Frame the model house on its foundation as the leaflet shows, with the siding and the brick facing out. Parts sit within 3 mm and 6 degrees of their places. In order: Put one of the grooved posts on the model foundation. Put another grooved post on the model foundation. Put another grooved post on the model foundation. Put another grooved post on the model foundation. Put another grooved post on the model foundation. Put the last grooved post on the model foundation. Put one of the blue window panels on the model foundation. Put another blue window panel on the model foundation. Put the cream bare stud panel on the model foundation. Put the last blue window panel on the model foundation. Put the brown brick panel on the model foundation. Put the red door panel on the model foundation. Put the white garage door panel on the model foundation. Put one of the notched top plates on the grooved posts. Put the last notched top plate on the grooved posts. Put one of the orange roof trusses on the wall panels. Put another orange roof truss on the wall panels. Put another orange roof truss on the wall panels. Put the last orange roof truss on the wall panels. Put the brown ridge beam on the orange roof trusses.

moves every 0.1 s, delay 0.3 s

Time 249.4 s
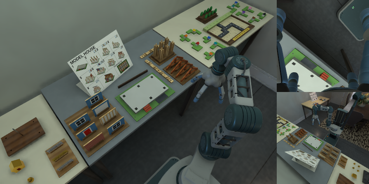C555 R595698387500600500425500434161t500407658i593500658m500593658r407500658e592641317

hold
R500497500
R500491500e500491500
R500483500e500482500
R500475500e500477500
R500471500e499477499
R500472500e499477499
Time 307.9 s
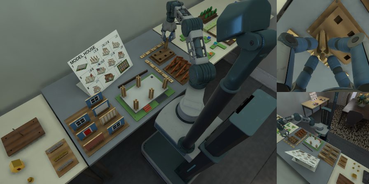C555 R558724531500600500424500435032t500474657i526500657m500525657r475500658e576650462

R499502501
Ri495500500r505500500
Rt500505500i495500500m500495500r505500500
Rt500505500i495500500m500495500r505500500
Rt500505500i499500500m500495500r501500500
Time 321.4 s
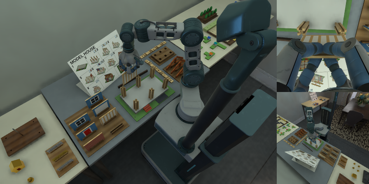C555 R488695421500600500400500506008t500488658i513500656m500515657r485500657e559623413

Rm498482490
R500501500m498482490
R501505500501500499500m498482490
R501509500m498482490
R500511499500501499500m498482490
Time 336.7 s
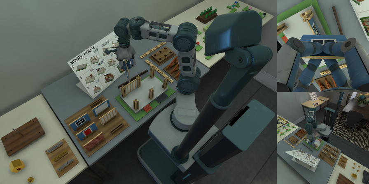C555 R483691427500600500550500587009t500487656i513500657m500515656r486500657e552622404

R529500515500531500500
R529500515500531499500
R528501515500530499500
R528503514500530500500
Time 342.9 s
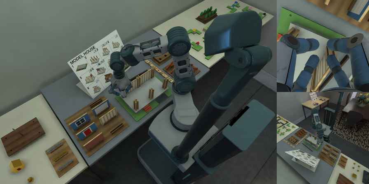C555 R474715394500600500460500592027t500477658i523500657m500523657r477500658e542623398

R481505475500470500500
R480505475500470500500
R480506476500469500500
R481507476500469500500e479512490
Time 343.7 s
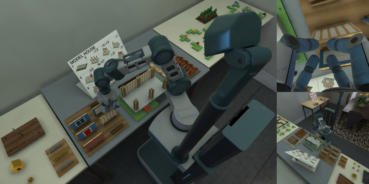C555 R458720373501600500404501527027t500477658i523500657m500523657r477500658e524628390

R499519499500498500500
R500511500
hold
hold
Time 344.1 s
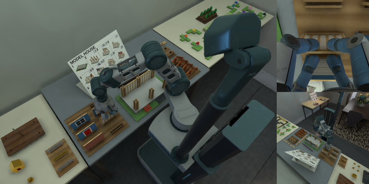C555 R454729369500600500400500508027t500477658i523500657m500523657r477500658e517632386

hold
R501500500t500506499i496500500m500495500r506500499
R501501500499500501500
Rt500505500i496500500m500495500r506500500
R500501500500500500500t500504500i496500500m500495500r505500500
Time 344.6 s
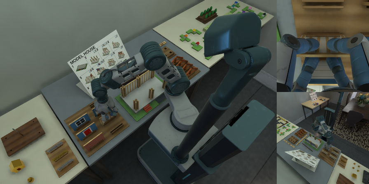C555 R454731369500600500400500508026t500477658i523500657m500523657r477500658e516632386

Rt500504500i496500500m500495500r504500500
Rt500503500i496500500m500495500r505500500
Rt500499500i496500500m500500499r500500499
Ri495500500m500500499r500500499
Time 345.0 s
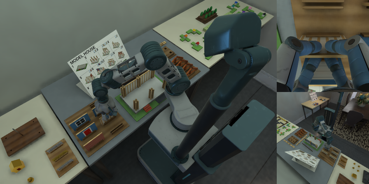C555 R455731369500600500400500508015t500483657i519500657m500517657r483500658e516632386

Rt500505497i495500497m500492496r507500496
Rt500511495i489500494m500485493r515500493
Rt500514494i483500490m500480490r520500490
R500493501t500512494i483500490
R500482501
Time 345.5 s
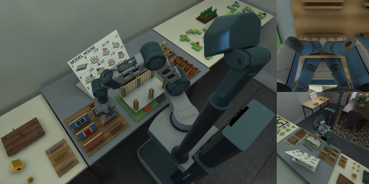C555 R454731368500600500400500508013t500484657i515500658m500516657r484500657e516632386

R504470503500497500500
R510462508500492500500
R519461516500485500500
R527467525500479500500
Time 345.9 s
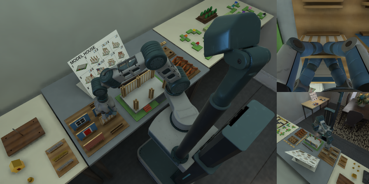C555 R454728369500600500400500508008t500486657i514500657m500513657r486500657e517631386

R533473530500474499500
R535475531500472499500
R535475531500472499500
R536475531501472499500
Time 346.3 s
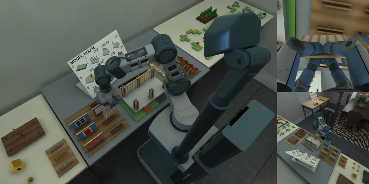C555 R461713375499600500401499489008t500486657i514500656m500513657r486500657e529626391

R536475531501472500500
R536476531500471499500
R536478532500471499500
R535481533501472499500i485500491m501482490
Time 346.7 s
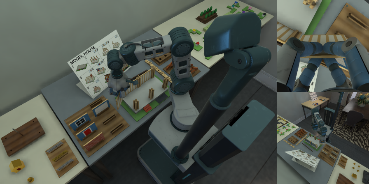C555 R476703388499600500413499451008t500486657i514500656m500513657r486500657e546622396

R536486533501472499500
R536491532500471499500
R536496532500472499500m501482490
R535501531501472500500i485500492m501482490
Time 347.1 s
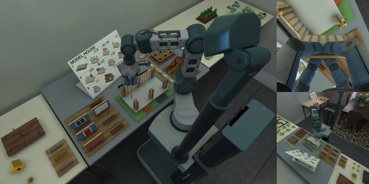C555 R491693401499600500440499420008t500486657i514500656m500513657r486500657e563620398

R529506526501477500500m501482490
R518512517501485499500m502482490
R509512508500492499500m502482490
Rm502482490
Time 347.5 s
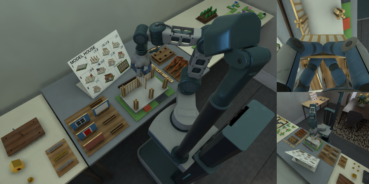C555 R506691415499600500477500403008t500486657i514500656m500513657r486500657e576620397

R501501500m502482490
Rm502482490
Rm502482490
R500501500m502482490
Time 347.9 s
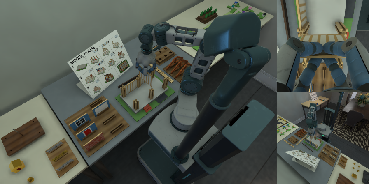C555 R511695420500600499492499400008t500486657i514500657m500513657r486500657e578620396

R499505501501501500500m502482490
R498509501501502500500m502482490
R499512500t501511494m502482490
R500514500t501511494i486500492m502482490
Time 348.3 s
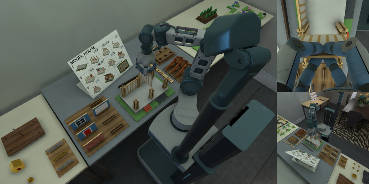C555 R511696419500600500492500400008t500486657i514500657m500513657r486500657e578620396

R500520500t501511494m503482490r518500490
R500527500t501511494m503482490
R500533500t501511494m503482490
R500537500t501511494m503482490
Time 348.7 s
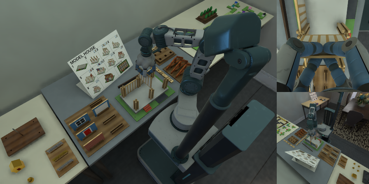C555 R511700420500600501490501401008t500486657i514500657m500513657r486500657e577620396

R500538500t501511494m503482489
R500535500t501511494m503482489
R501527500t501511494m503482489
R501518500t501511494m503482490
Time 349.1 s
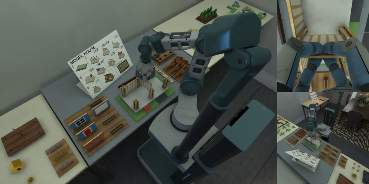C555 R511714420500600500490500400008t500486657i514500657m500513657r486500657e573620398

R500508500t501511494m503482490
Rt501511494m503482490
Rt501511494m503482489
Rt501511494m503482489
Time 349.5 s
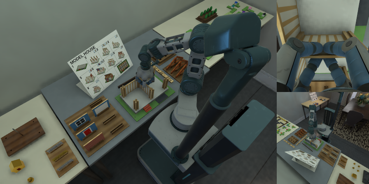C555 R511726420500600500490500400008t500486657i514500657m500513657r486500657e567621400

Rt501511494m503482489
Rt500506497i493500496m502491495r509500495
Rt500501500i499500500m500500501r499500500
Rt500498500i502500500m500502500r498500500
R500500500t500496500i504500500m500504500r496500500
R500500500t500492500i508500500m500508500r493500500
Rt500492500i508500500m500509500r492500500
Ri505500500m500506500r494500500
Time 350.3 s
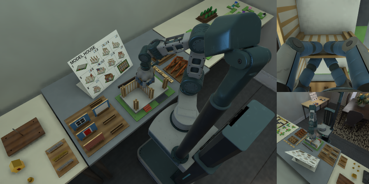C555 R511726420500600501490501401012t500485657i516500657m500515658r484500657e567621400

R500498500t500498500m500502500r498500500
R499487500
R497476498500501501500
R487471492500506500500
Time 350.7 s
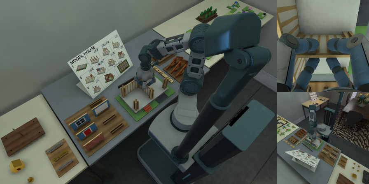C555 R511726420500600501490501401028t500476657i523500657m500523657r477500657e567621400

R474473484500512500500
R463484478500516500500
R459496475500518500500
R458502474499519499500
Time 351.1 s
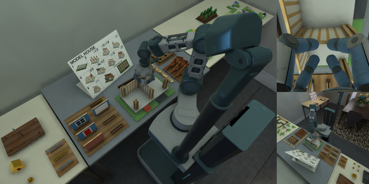C555 R507716418499600501484501401028t500477657i524500657m500523657r477500657e570620398

R457503474499520500500
R457503474500520501500
R457503474500519501500
R457502474500519501500
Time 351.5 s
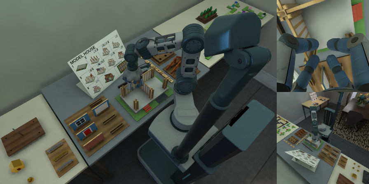C555 R490714407500600501459501409028t500477657i524500657m500523657r477500657e558621399

R457502474500519501500
R457503474500519500500
R457503474499519500500
R457503474499520501500
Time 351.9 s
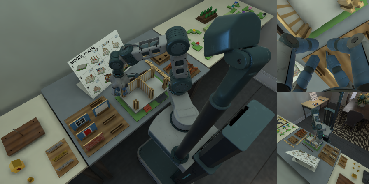C555 R472715396500600501435501424028t500477657i524500657m500523657r477500657e541622397

R458502474500520501500
R458502475500519501500
R457503474500519501500e462516486
R458503474500519501500
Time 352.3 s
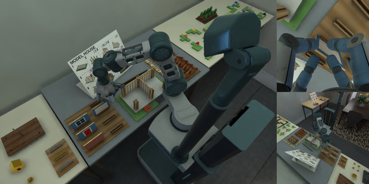C555 R454716385501600500416501445028t500477657i524500657m500523657r477500657e523626393

R458503474500519501500
R457503474500519501500
R457503474500520501500
R458505475500519501500
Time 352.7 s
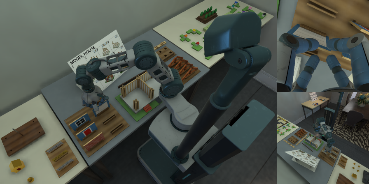C555 R437717374501600500404501471028t500477657i524500657m500523657r477500657e507632386

R460510476500518501500
R471519483500513501500
R484526491500507501500
R495525497500503501500
